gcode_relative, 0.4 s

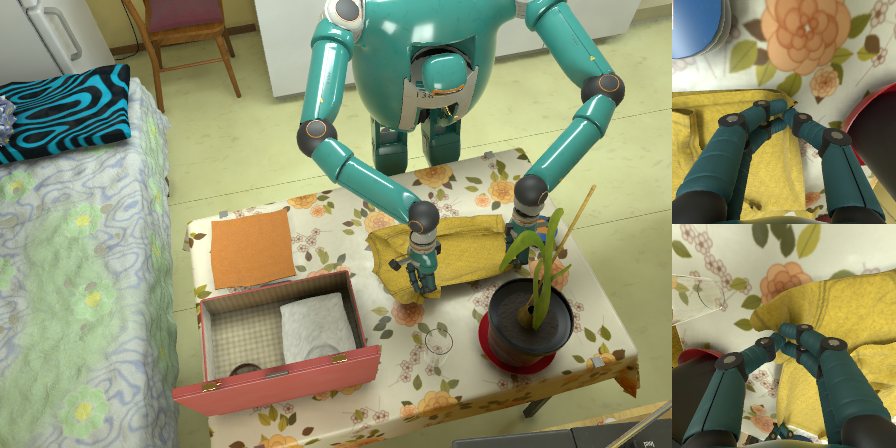R 596 -161 73, 23 1 -97, -94 -26 -23, 0, tips 0 -7 145, 12 3 147, -12 3 146. L 556 99 41, 22 -1 -98, 97 -8 21, 0, tips 0 7 146, 12 -5 146, -12 -3 146. Base. Camera 1165 -416 1290, -55 6 -84, 18 98 -5

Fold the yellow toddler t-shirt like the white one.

T1 G91 G1 X-18.8 Y0.5 Z10.6 A2.2 B-5.0 C-5.0 S0.0
T2 G91 G1 X-3.2 Y-0.8 Z1.4 A-0.3 B-5.7 C0.0 S0.0
